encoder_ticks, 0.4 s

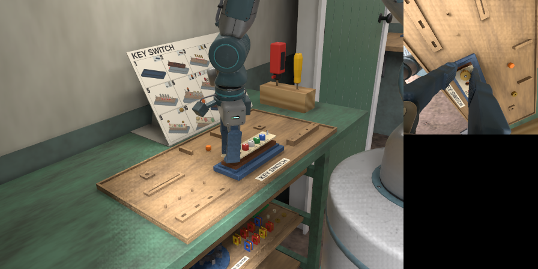R joints -22 28 132 -29 13 157, 433 137 68, 17 -5 -98, 94 -28 17, 29. Torso joints 219. Camera -243 485 442, 85 -35 -40, -41 -91 -6
1792,2369,3554,1716,2195,3838,29,219

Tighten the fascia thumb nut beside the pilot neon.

1820,2361,3566,1918,2150,3321,29,219
